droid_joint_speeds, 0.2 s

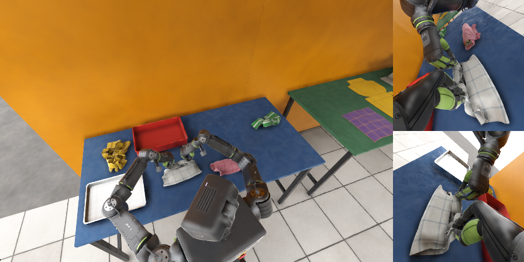R joints 57 32 -44 91 78 -81 -26, 520 -104 890, 0 1 -100, 35 94 1, 0, tips 15 34 123, 21 46 124, 5 45 125, -13 47 121, -28 49 109. L joints 82 25 -83 76 104 -62 -40, 532 15 886, 0 0 -100, -8 100 0, 0, tips 15 -38 125, 22 -49 125, 4 -47 126, -12 -48 121, -28 -49 109. Torso joints 353. Base. Camera -101 150 1909, 59 -31 -74, -48 -88 -2

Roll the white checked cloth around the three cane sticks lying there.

[-0.12, 0.08, 0.00, 0.25, -0.04, 0.03, 0.14, 1.00, 0.000, 0.000, 0.000, 0.000, 0.000, 0.000, 0.000, 0.000, 0.000, 0.000, 0.000, 0.000, 0.000, 0.000, 0.000, -0.04, 0.12, 0.00, 0.26, -0.04, 0.02, 0.06, 1.00, 0.000, 0.000, 0.000, 0.000, 0.000, 0.000, 0.000, 0.000, 0.000, 0.000, 0.000, 0.000, 0.000, 0.000, 0.000, 0.000, 0.000, 0.000, 0.00]
